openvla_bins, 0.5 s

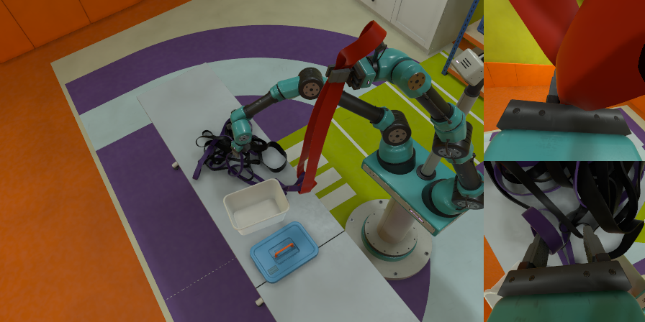R -5 -57 2009, -3 43 90, 69 -65 33, 60. L 249 -240 1090, -96 16 -21, -25 -80 54, 11. Camera 1805, -10 -53 -84

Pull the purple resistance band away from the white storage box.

122 94 75 132 127 128 163 128 128 128 128 128 128 18
